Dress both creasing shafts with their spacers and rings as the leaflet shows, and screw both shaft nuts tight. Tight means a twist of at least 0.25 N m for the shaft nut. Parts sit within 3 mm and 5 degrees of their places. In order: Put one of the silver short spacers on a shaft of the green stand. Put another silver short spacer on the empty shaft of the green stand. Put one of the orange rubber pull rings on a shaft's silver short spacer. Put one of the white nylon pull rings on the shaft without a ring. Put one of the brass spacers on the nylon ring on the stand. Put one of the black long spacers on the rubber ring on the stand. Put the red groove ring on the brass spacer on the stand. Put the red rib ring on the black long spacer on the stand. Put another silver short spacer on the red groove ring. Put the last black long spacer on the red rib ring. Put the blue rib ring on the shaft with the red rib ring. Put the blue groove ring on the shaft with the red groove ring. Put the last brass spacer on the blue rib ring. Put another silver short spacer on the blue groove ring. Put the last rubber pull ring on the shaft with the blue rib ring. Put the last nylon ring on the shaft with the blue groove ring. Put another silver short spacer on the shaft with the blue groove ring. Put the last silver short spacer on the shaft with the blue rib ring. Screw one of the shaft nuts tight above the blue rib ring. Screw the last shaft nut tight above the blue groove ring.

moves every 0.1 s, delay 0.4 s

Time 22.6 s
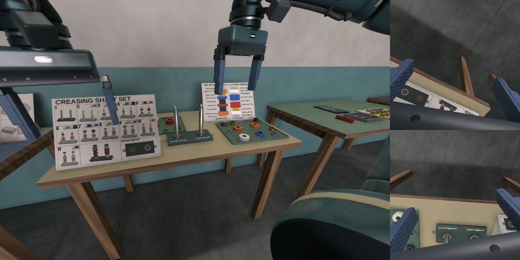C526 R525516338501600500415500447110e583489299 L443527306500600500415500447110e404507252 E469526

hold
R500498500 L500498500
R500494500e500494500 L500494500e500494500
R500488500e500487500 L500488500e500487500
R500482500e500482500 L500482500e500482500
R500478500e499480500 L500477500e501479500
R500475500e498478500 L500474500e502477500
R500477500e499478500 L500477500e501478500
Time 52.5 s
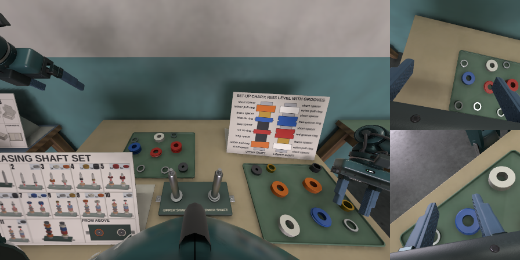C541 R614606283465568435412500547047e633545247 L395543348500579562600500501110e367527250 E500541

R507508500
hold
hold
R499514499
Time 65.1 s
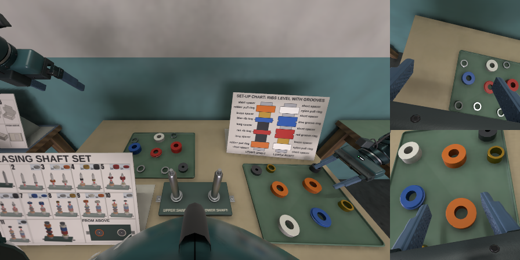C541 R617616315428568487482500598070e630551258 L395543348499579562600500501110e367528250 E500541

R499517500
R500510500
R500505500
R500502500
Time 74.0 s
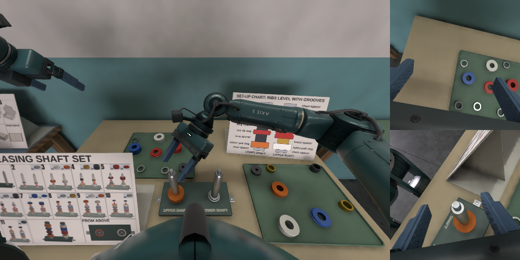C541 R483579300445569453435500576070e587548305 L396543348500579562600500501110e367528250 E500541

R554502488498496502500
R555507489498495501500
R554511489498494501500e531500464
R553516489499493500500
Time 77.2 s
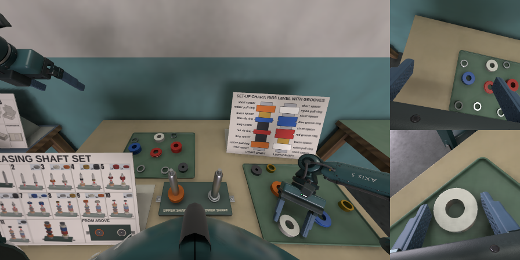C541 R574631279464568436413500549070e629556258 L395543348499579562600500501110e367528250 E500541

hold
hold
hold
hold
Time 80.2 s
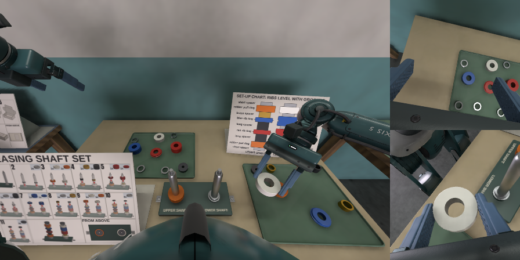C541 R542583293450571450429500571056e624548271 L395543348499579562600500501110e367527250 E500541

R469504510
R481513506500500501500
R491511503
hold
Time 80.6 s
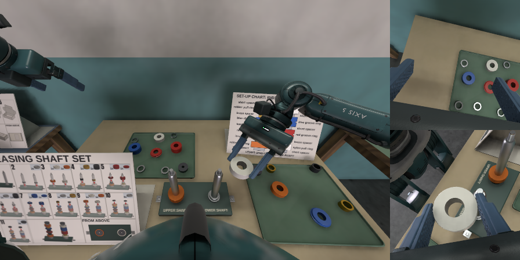C541 R523575299445569452434500575056e614548286 L395543348499579562600500501110e367528250 E500541

hold
hold
R500507498
R499515496
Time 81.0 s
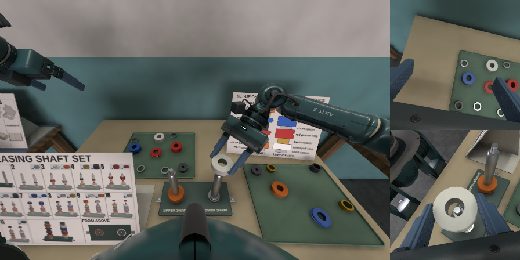C541 R515579301444568452435500576056e610550289 L395543348499579562600500501110e367527250 E500541

R499518497
R499519499
R500521500
R500525500
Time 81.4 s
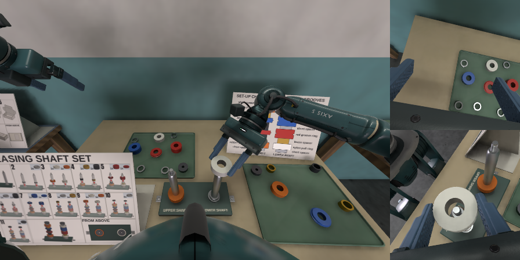C541 R515582301444568452435500576056e610552289 L396543348499579562600500501110e367527250 E500541

R501533500
R501540500500500499500e498513498
R501545500e497514498
R501545500e496516498
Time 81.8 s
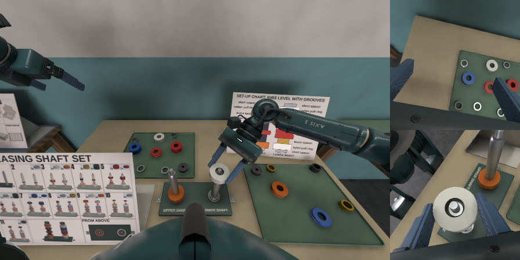C541 R515591300444568452435500576056e610556288 L395543348499579562600500501110e367527250 E500541

R501543499e496516497
R501538499
R502528500
R501519499
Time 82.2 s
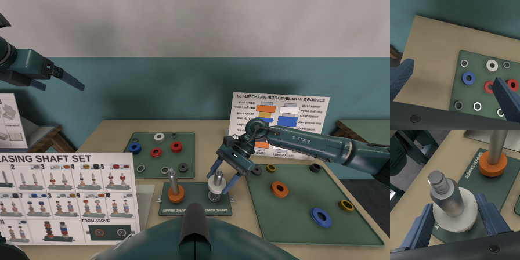C541 R515609300444568452435500576056e609562287 L395543348499579562600500501110e367527250 E500541

R501510499
hold
hold
R502502500500500499515
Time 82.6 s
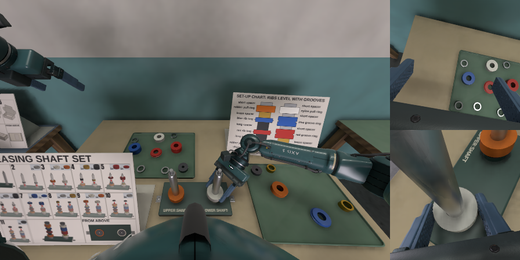C541 R515622300444568453435500576056e607568286 L396543348500579562600500501110e367528250 E500541

R502502500500500499513
R500500500500500500500
hold
R500491501
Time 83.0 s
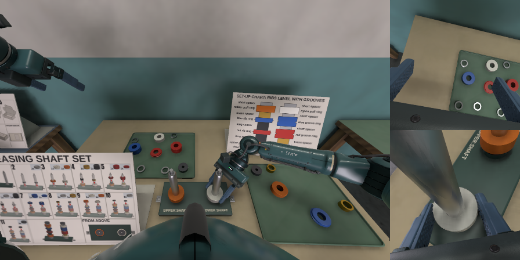C541 R515623300445568452435500576063e607568286 L396543348499579562600500501110e367528250 E500541

R502477502
R503463503
R502453503
R501448501
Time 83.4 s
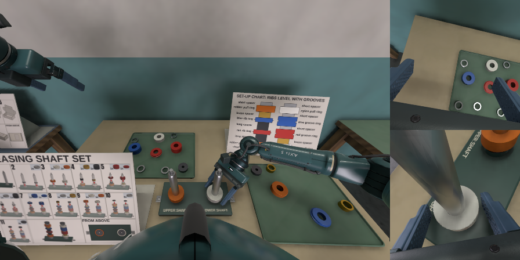C541 R515622300445568452435500576069e607567286 L395543348499579561600500501110e367528250 E500541

R500447500e504478504
R500447500e504476504
R500447500499500501500
R509454498499500501478
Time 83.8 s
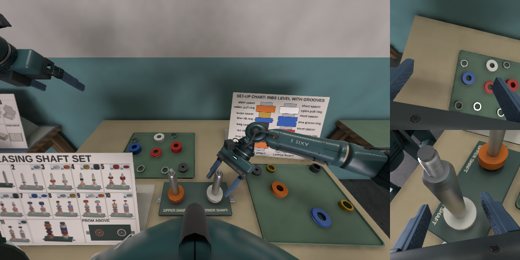C541 R516603301445569453435500576069e610560287 L395543348499579562600500501110e367528250 E500541

R525469494
R540485491
R549497492499500501500
R551505494499501501500
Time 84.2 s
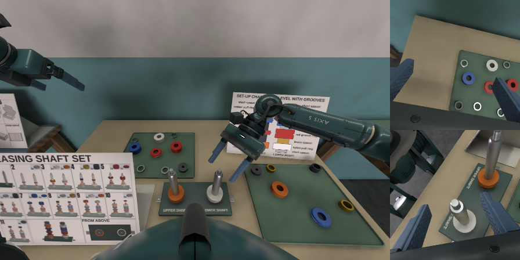C541 R518581301444568453435500576069e612551287 L396543348500579562600500501110e367527250 E500541

R552509497500502500500
R551513500500502499500
R550516503500502499500
R549520506501502498500
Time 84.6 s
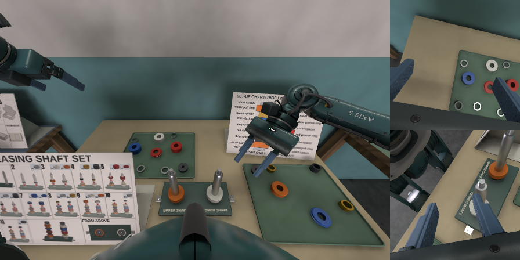C541 R537578298443567453436500577047e623548273 L395543348500579562600500501110e367527250 E500541

R549522508501503498500
R547522509501503498500
R547523510502503497500
R547523509502503496500e503496491
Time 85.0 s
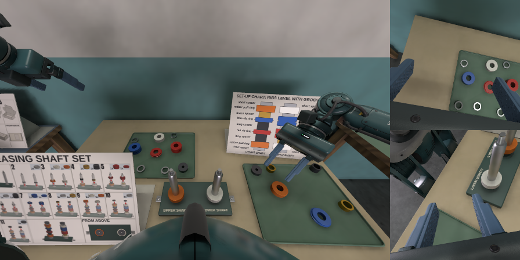C541 R559584300442569456439500579047e630547259 L395543348500579562600500501110e367528250 E500541

R548523508502503496500
R548522508503503496500
R549523505503503495500
R550520501503503495500
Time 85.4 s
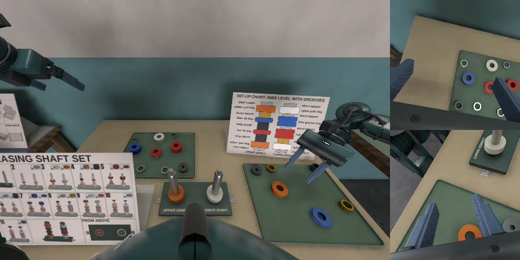C541 R580594304443571460443500582047e631546254 L395543348500579562600500501110e367528250 E500541

R550517497503503495500
R550514492502502495500
R550511487502502496500
R547509483502501497500
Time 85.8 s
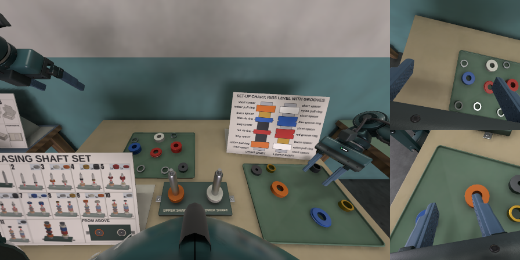C541 R601603306445576466447500585047e632546251 L395543348500579562600500501110e367527250 E500541

R544509480
R537512481500500498500
R526515486
R515513491
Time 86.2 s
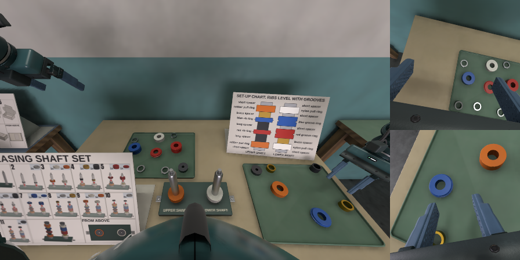C541 R622608301448580470449500586047e633545248 L395543348500579562600500501110e367527250 E500541

hold
hold
hold
R500500500
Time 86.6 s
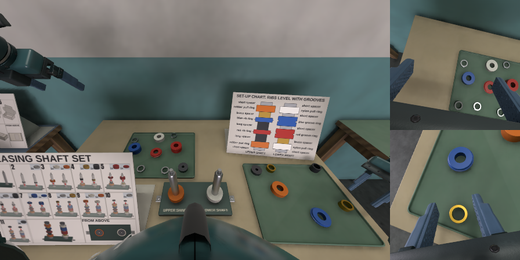C541 R634614295449581470449500586047e633546247 L395543348499579562600500501110e367527250 E500541

R500508501
R499521501
R498530501501500500500
R499531501
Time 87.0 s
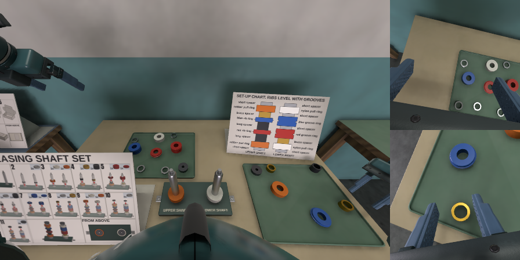C541 R635614295449581470449500586047e633546247 L395543348499579562600500501110e367527250 E500541

R500527500
R500521500
R500514500500500499500
R500507500
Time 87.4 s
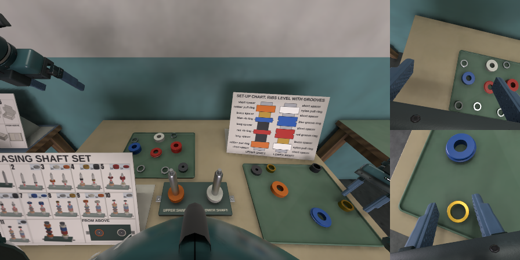C541 R634625295449581470449499586047e632550250 L395543348499579562600500501110e367527250 E500541

R500503500
hold
hold
R500500500500500500476
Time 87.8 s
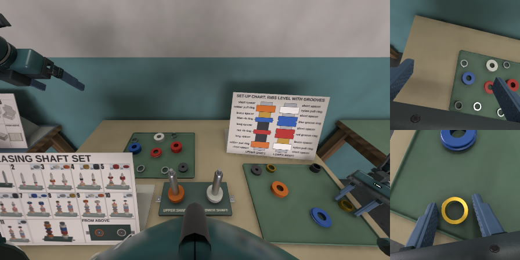C541 R634632295449581470449500586047e631552252 L395543348499579562600500501110e367527250 E500541

hold
hold
hold
R500498500
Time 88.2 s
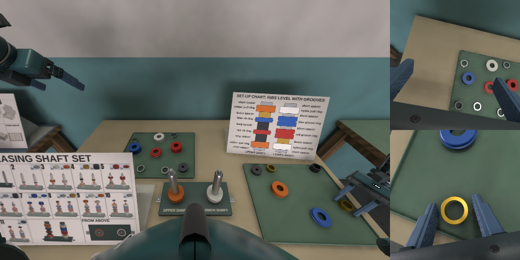C541 R634632295450581471449500586042e631553253 L395543348499579562600500501110e367527250 E500541

R500491500
R500482500
R500473500
R500469501
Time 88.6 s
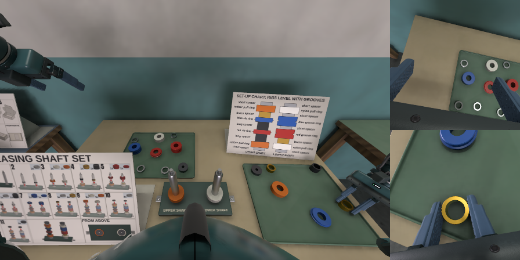C541 R634632295450581470449500586034e631552252 L395543348499579562600500501110e367527250 E500541

R501470501
R501474500
R501485500
R500495500
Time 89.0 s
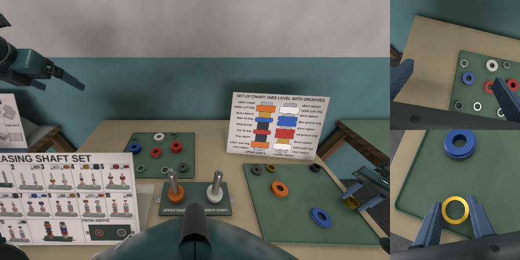C541 R634622296450581471449500586034e632548249 L395543348499579562600500501110e367527250 E500541

hold
hold
R488493506
R475485513
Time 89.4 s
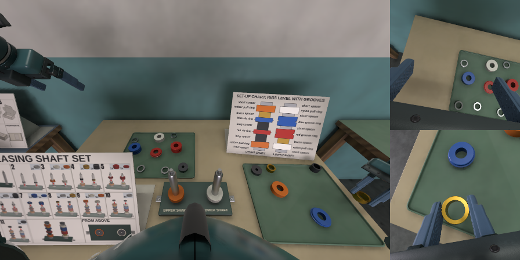C541 R635614296450581471449500586034e633546247 L395543348499579562600500501110e367527250 E500541

R463483519500502500500
R455485522500504501500
R452486522500506501500
R451486522500507500500e500498505
R450486520500507500500e499498506
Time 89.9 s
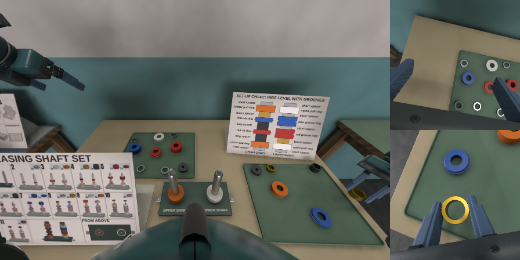C541 R627610299450582471450500586034e633545246 L395543348499579562600500501110e367527250 E500541

R449486518500507501500e499498507
R449486514500508501500
R448485511500509500500
R448483507501509500500
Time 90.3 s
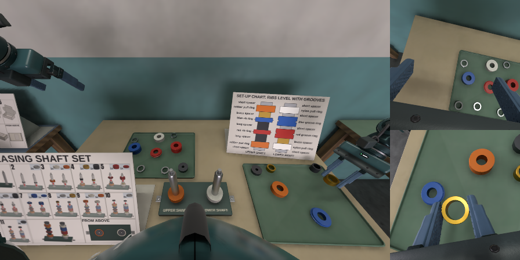C541 R606604308448582475457501590034e633545249 L395543348499579562600500501110e367527250 E500541

R449482504501509501500
R449481500500509501500
R449481497500509501500
R449481494500509501500
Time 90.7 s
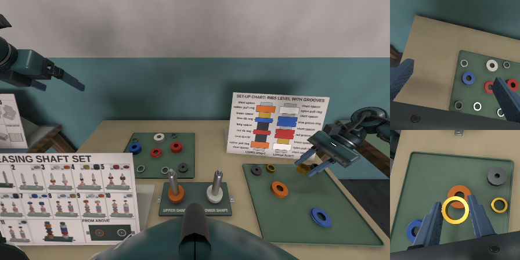C541 R584599314445582482469501595034e632545251 L395543348499579561600500501110e367528250 E500541

R450481491500509501500
R451480490500508501500
R451481489499507501500e494497521
R450482489499507501500e491498526
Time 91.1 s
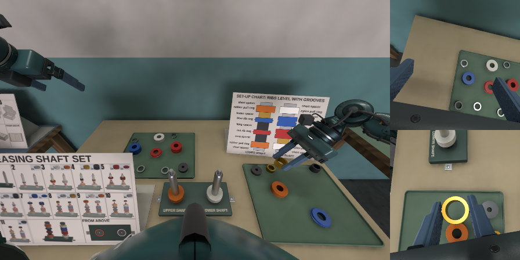C541 R561590313443582490482500598034e631545254 L395543348499579561600500501110e367528250 E500541

R449482489500506500500e488500532
R451486488500504501500e482500536
R454490489500502501500e479498537
R463499492e482501530
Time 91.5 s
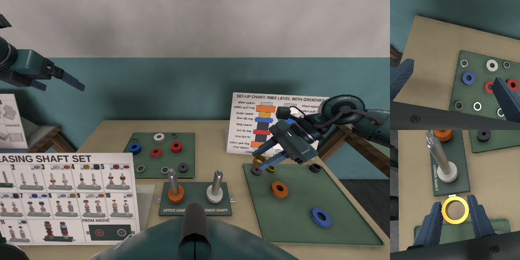C541 R540582308442581496493500600034e628544263 L395543348499579561600500501110e367527250 E500541

R474508494
R487508497
hold
hold
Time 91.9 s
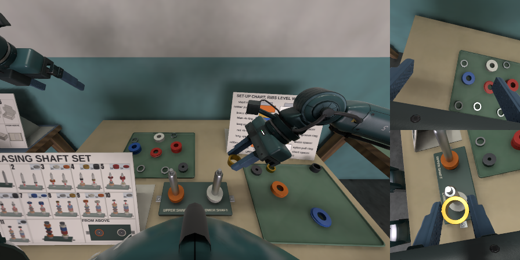C541 R519577303441581499498500600034e620544278 L396543348499579562600500501110e367527250 E500541

hold
R501507500
R501514499
R500517499
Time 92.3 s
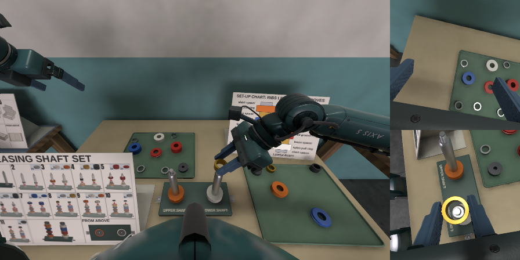C541 R514579302441581499498500600034e618545281 L395543348499579562600500501110e367528250 E500541

R500517500
R500519500500500499500
R500521500
R501529500
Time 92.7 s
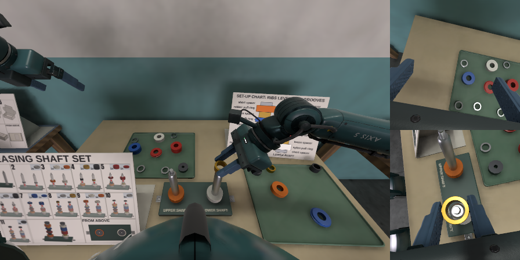C541 R514583301441581499498500600034e619548280 L395543348499579562600500501110e367528250 E500541

R501536500
R501540500
R502541500
R502537500e498511498
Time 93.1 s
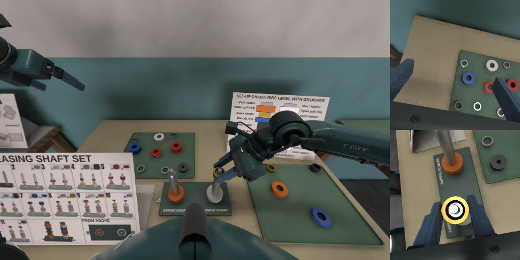C541 R514592301441581499498500600034e618552280 L396543348500579562600500501110e367528250 E500541

R502532500
R502524500
R502517500
R502508500
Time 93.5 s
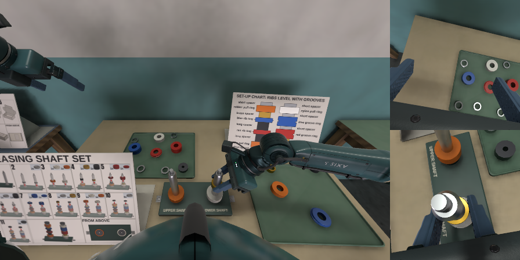C541 R514609301441581499498500600034e618559278 L396543348500579562600500501110e367528250 E500541

hold
hold
R502503499499500499515
R502503499499500499514
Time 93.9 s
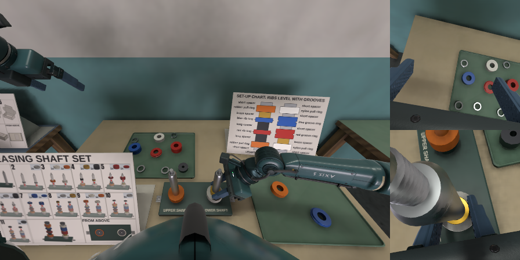C541 R514618302441580499498500600034e617561278 L395543348500579562600500501110e367528250 E500541

hold
hold
hold
R500500501
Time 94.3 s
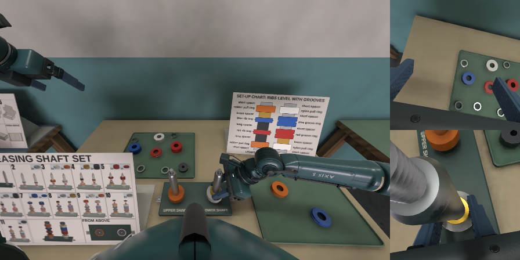C541 R514618301441581499498500600043e617561278 L396543348499579562600500501110e367528250 E500541

R501492501
R503477501
R503463501
R502453500
R501448500
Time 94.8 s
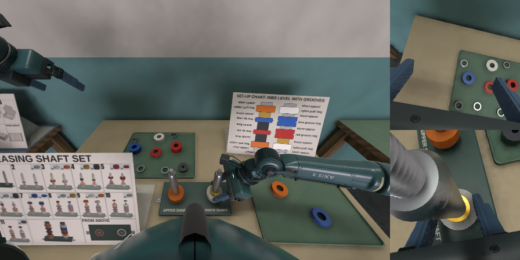C541 R515618301441581499498500600048e617561278 L395543348499579562600500501110e367528250 E500541

R500447500
R502449501500502500500e503477502
R507454503500503501500e504478497
R519467507500506501500
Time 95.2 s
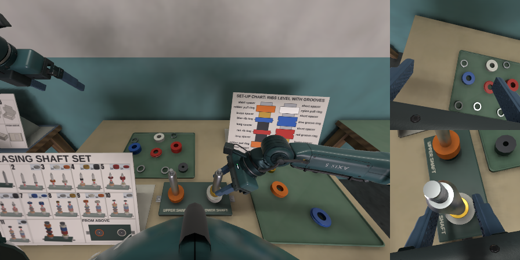C541 R516601301441581499498500600048e619553278 L395543348499579562600500501110e367528250 E500541

R536487513500509500500
R547502518500511500500
R549509519500511500500
R548512520500512500500
